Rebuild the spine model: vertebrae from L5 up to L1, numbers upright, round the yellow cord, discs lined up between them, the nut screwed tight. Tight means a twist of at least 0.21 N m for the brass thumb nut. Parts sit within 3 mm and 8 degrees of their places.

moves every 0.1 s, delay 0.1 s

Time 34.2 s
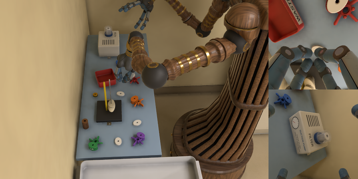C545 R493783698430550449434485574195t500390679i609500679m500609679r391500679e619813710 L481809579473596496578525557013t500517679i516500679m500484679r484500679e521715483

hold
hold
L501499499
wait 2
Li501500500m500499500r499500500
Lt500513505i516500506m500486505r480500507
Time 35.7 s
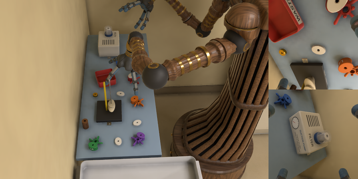C545 R493783698430550449434484574195t500390679i609500679m500609679r391500679e619813710 L481808579473596496578524557195t500608680i641500661m500392680r359500662e521715483

Lt500494499m500502499
L502496501m500505500
L504492504t500494500
L505491506501500502500t500497500m500505500
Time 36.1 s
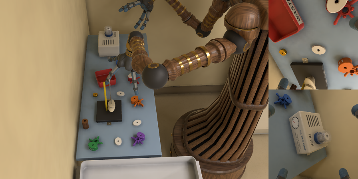C545 R493783698430550449434485574195t500390679i609500679m500609679r391500679e619813710 L481808579473596496578524557191t500604679i646500658m500394679r359500662e521715483

L505492506502500504500t500498500
L504493506503501506500t500498500m500504500
L505493506504502508500t500498500m500504500
L506493506505502509500t500497500m500504500
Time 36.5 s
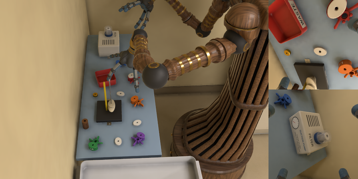C545 R493783698430550449434485574195t500390679i609500679m500609679r391500679e619813710 L482804582468595499577527557182t500601679i646500658m500399679r359500662e521715483

L506493506505502509500t500495500m500504500e504503494
L505493507506502509500t500497500m500504500e505505493
L505493507506502509500t500495500m500504500e506507491
Re499499500 L506494506506502509500t500493500m500504500e505509493
